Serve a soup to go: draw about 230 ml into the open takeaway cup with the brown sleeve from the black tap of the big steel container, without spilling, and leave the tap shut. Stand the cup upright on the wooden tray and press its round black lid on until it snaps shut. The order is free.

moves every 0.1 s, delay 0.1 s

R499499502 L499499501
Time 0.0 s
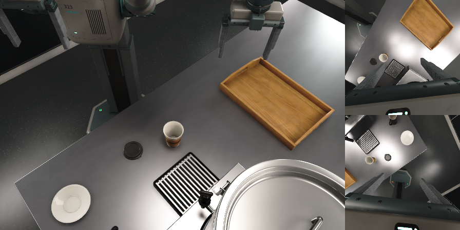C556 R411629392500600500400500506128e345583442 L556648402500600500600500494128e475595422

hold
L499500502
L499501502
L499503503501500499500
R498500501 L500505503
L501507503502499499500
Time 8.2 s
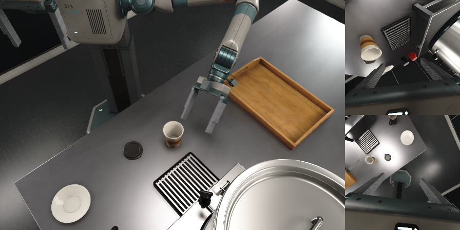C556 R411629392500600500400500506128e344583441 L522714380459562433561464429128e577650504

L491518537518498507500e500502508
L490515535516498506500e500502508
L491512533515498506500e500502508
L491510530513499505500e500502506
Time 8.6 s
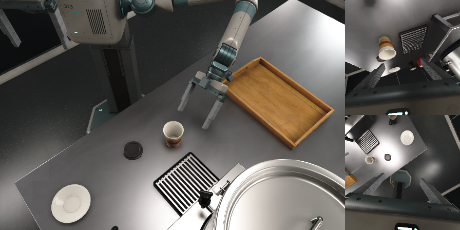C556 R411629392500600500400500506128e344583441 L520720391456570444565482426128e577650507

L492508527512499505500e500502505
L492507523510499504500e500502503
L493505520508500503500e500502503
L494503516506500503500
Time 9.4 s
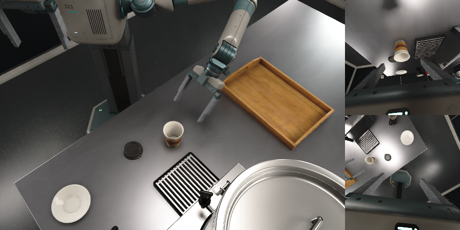C556 R411629392500600500400500506128e344583442 L517724403451576456566499425128e577650510

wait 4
L498498502
hold
hold
hold
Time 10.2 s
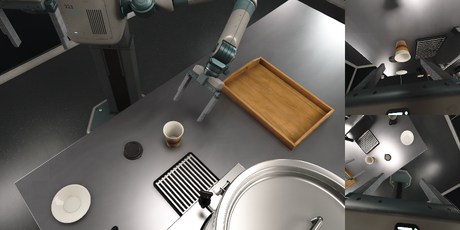C556 R411629392500600500400500506128e344583442 L517724403451576457566500425128e577650510

hold
L494505497500500500495
L489513492500500500487
L482524486
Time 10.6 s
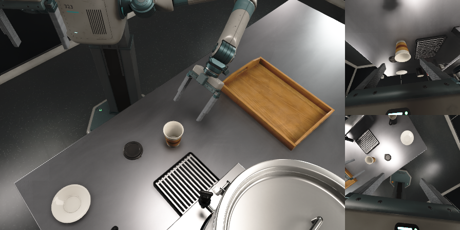C556 R411629392500600500400500506128e344583442 L516725402451576457566500425115e577651508

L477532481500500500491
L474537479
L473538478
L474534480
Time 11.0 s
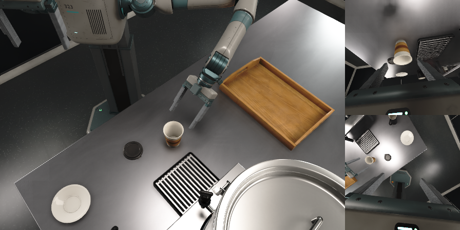C556 R411629392500600500400500506128e344583441 L509736396451576457566500425106e578659498

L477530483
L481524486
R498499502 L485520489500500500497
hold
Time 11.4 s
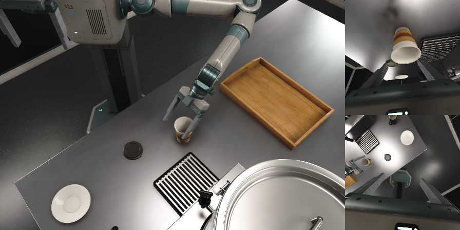C556 R411629392500600500400500506128e344583442 L503745391451576457566500425103e577667489

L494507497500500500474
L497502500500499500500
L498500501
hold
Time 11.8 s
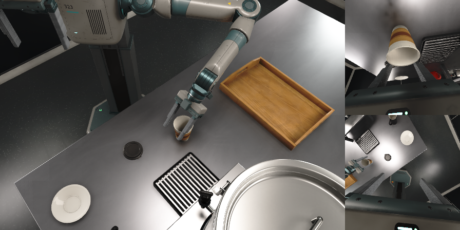C556 R411629392500600500400500506128e344583442 L501746390451576457567500425077e577669488

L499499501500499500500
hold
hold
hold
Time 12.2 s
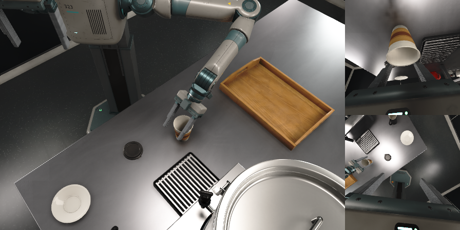C556 R411629392500600500400500506128e344583442 L501747390451576457567501426077e577669488

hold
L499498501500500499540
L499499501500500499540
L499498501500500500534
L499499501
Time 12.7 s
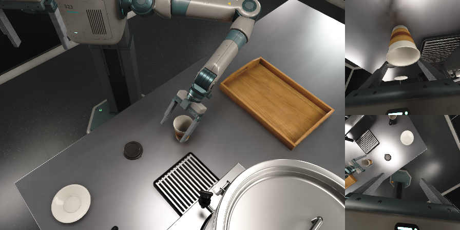C556 R411629392500600500400500506128e344583442 L501746390452576457567500426127e577669488

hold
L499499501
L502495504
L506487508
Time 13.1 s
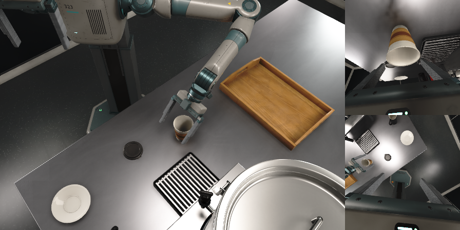C556 R411629392500600500400500506128e344583442 L502746390452576457567501426128e577669488

L513475515
L521463521
L526454527
L529450529
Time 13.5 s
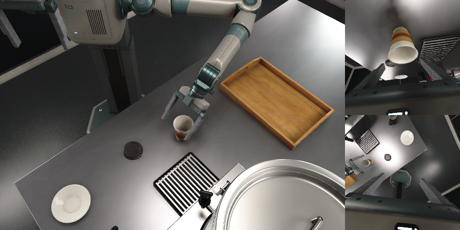C556 R411629392500600500400500506128e344583442 L506740394452576457567501426128e578661496

L527453527e497466543
L522462523e496477534
L514473516
L508484509
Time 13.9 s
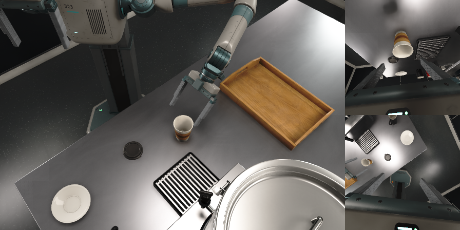C556 R411629392500600500400500506128e344583441 L514726402452576456567500426128e577651508

L503492505
hold
hold
hold
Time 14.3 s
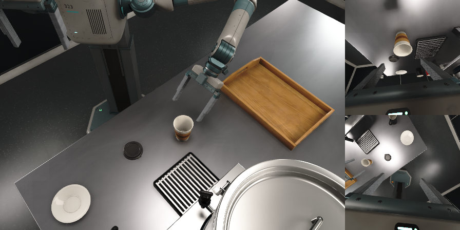C556 R411629392500600500400500506128e344583441 L516724403452576457567501426128e577650510

L508503507
L517507513
L524510517500501499500
L524510517
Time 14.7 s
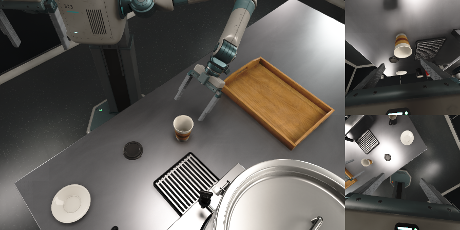C556 R411629392500600500400500506128e344583441 L520725405452576457567501426128e576649513

L517507513
hold
hold
L500500502500500500500
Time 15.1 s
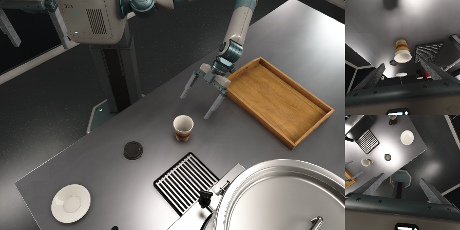C556 R411629392500600500400500506128e344583441 L524727408452576457566500425128e576648516

hold
hold
hold
L494507496500500500493
L488516491500500500481
